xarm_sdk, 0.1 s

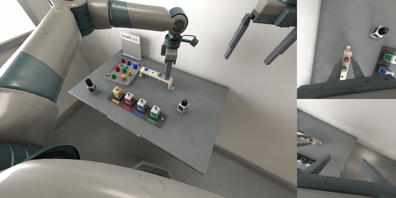R 583 -243 268, 0 0 -100, 0 -100 0, 128. L 618 37 90, 0 0 -100, -100 -9 0, 34. Base. Camera 127 17 536, 56 14 -81, 25 -97 0
right.set_servo_cartesian([583.5, -242.8, 268.1, 180.0, 0.1, -0.1])
right.set_gripper_position(850)
left.set_servo_cartesian([618.5, 37.0, 89.7, -179.9, 0.0, -85.0])
left.set_gripper_position(225)
base.move(0.0, 0.0, 0.0)

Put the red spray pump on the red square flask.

right.set_servo_cartesian([583.4, -242.9, 268.1, 179.9, 0.1, -0.1])
left.set_servo_cartesian([618.4, 37.0, 79.8, -179.8, -0.1, -85.0])
base.move(0.0, 0.1, 0.0)
